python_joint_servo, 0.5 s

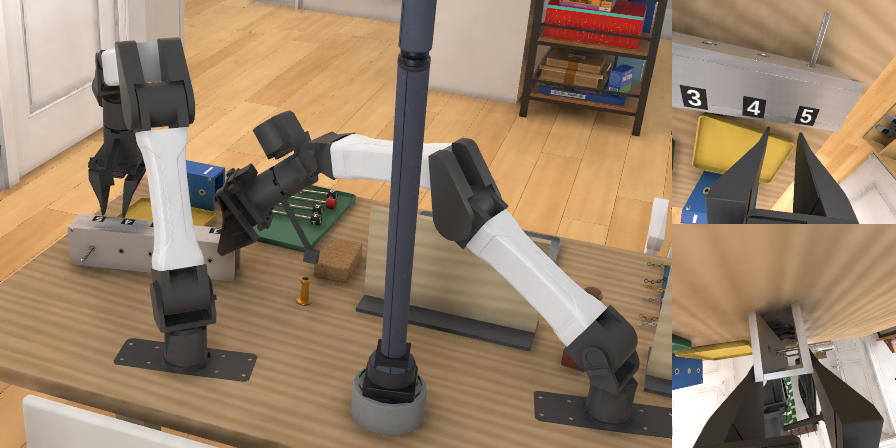R joints 62 61 40 30 67 -19, 320 302 858, -2 80 -60, -100 -3 0, 53. L joints -32 24 86 64 90 -30, 358 512 875, 9 6 -99, -3 100 6, 33. Camera -1098 -46 1634, 89 11 -45, 15 -99 5
right.servo_j([1.080, 1.065, 0.699, 0.522, 1.163, -0.330])
right.gripper.move(0.053)
left.servo_j([-0.556, 0.410, 1.502, 1.120, 1.575, -0.527])
left.gripper.move(0.033)

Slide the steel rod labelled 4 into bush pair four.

right.gripper.move(0.043)
left.servo_j([-0.596, 0.453, 1.571, 1.008, 1.577, -0.567])
